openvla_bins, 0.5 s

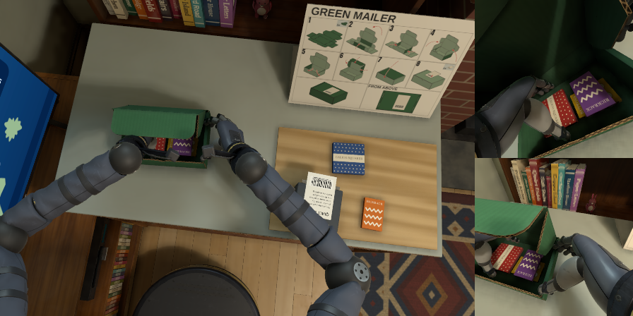R -82 -48 1009, -58 16 80, 11 -96 27, 84, tips 16 -2 125, 21 97 125, 4 96 125, -13 96 121, -28 97 106. L -232 -59 1054, 0 21 98, -5 98 -21, 96, tips 15 10 123, 21 -104 125, 4 -105 125, -13 -104 122, -28 -103 103. Base. Camera 1214, 0 -24 -97

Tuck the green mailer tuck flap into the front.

128 128 128 128 128 128 220 127 128 128 128 128 128 128 128 128 128 128 128 128 128 128 127 131 144 124 128 128 255 128 128 128 128 128 128 128 128 128 128 128 128 128 128 128 128 128 128
